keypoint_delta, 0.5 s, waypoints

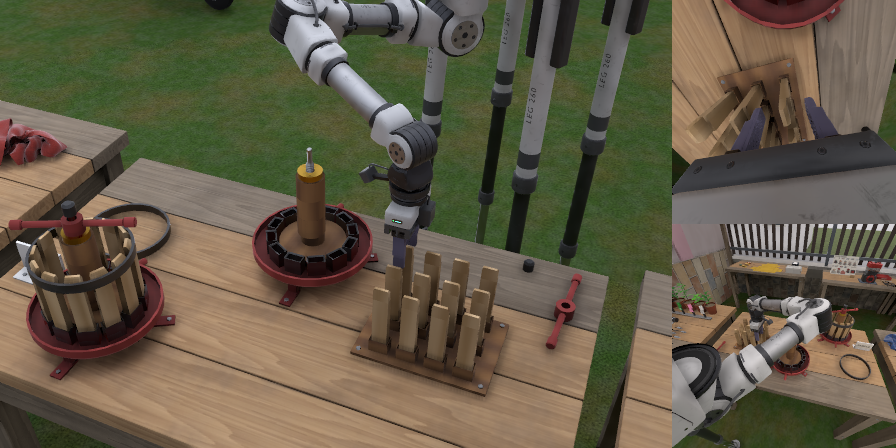R 120 868 1023, 0 100 0, 40 0 91, 56. Base. Camera 1016, 0 62 78, 100 1 0

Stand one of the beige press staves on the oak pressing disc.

R500500500516500534485500466 B500500500
